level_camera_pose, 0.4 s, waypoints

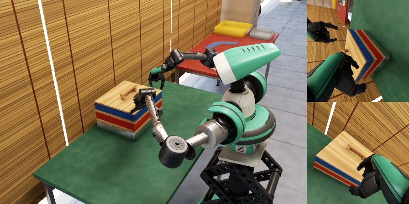R 9 788 1496, -5 100 1, -85 -4 52, 31, tips 15 15 124, 15 79 126, 6 44 74, -10 40 66, -22 39 59. L -102 826 1309, -63 74 21, -42 -10 -90, 29, tips 15 -16 124, 15 -78 125, 7 -43 74, -10 -40 66, -22 -39 59. Base. Camera 1095, 0 51 86, 100 1 0
R502697624495600501415496552031t500500500i500500500m500500500r500500500l500500500 L474707577437574521458490410029t500500500i500500500m500500500r500500500l500500500 B500500500

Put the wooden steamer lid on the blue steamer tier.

done
